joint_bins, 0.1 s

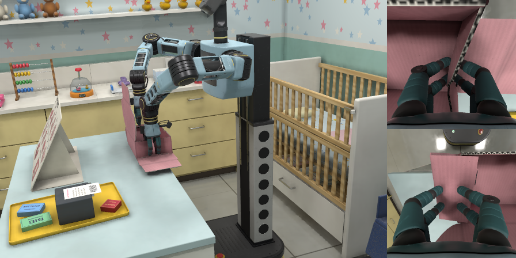R joints 107 44 -121 116 -87 66 158, 411 -153 913, 0 2 -100, 0 100 2, 24, tips 18 -23 131, 19 18 129, -19 18 129, -19 -22 131. L joints 100 25 -126 105 -89 57 168, 415 89 846, 1 0 -100, -1 100 0, 0, tips 20 7 129, 19 -8 129, -19 -6 129, -19 8 130. Torso joints 714. Base. Camera 701 1657 1481, -27 -91 -32, -95 31 -5

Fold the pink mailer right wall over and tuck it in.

128 128 128 128 128 128 128 79 128 128 128 128 129 129 128 130 129 128 128 128 128 128 128 128 128 128 128 0 128 128 128 128 128 128 128 128 128 128 128 128 128 128 128 128
